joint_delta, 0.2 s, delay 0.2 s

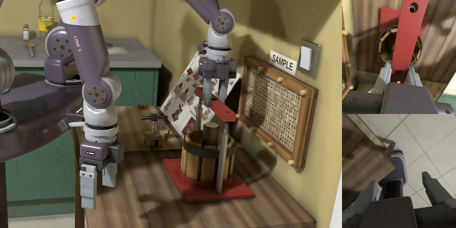R joints -7 -3 51 114 0 19 7, 312 -159 142, 0 0 -100, 0 -100 0, 94. L joints 10 20 21 89 -1 50 -69, 472 260 245, 0 1 -100, -86 -51 0, 32. Torso joints 749. Base. Camera 653 -962 624, -23 92 -33, 96 26 7

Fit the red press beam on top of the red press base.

R500500501500500499499500 L500503505502499489501468 B500500500
